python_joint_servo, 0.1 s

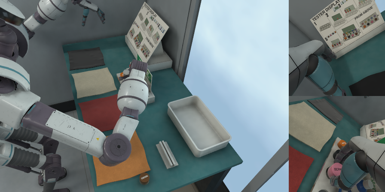R joints 86 34 -62 104 80 -69 -30, 669 26 62, 6 0 -100, 2 100 0, 37, tips 21 28 153, 30 85 155, 6 85 154. L joints 30 62 29 116 66 -91 11, 584 572 239, 0 0 -100, -100 0 0, 119, tips 21 13 152, 30 -130 154, 6 -130 154. Torso joints 410. Base. Camera 347 -915 968, 29 65 -70, 93 -37 4
right.servo_j([1.502, 0.590, -1.081, 1.819, 1.395, -1.212, -0.531])
right.gripper.move(0.037)
right.move_thumb(0.021, 0.028, 0.153)
right.move_index(0.030, 0.085, 0.155)
right.move_middle(0.006, 0.085, 0.154)
left.servo_j([0.520, 1.087, 0.511, 2.026, 1.147, -1.581, 0.186])
left.gripper.move(0.119)
left.move_thumb(0.021, 0.013, 0.152)
left.move_index(0.030, -0.130, 0.154)
left.move_middle(0.006, -0.130, 0.154)
torso.move(0.410)
base.move(0.000, 0.000, 0.000)

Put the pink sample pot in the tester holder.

right.servo_j([1.499, 0.589, -1.079, 1.815, 1.403, -1.211, -0.535])
right.gripper.move(0.022)
right.move_thumb(0.022, 0.041, 0.150)
right.move_index(0.029, 0.076, 0.153)
right.move_middle(0.006, 0.082, 0.153)
